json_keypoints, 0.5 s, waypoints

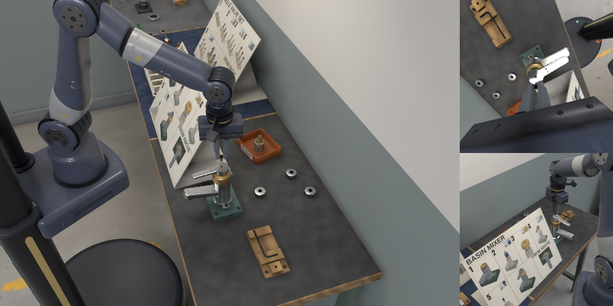R 313 -347 1082, 0 0 -100, -76 64 0, 9. Base. Camera -256 -941 1870, 51 51 -69, 70 -72 -1
{"arm": {"points": [312.5, -347.0, 1201.8, 324.0, -356.2, 1081.9, 301.9, -337.6, 1081.8]}, "base": [0.0, 0.0, 0.000]}

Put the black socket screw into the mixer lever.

{"arm": {"points": [305.9, -353.6, 1187.7, 314.2, -360.0, 1067.7, 298.6, -346.9, 1067.7]}, "base": [0.2, 0.0, 0.000]}
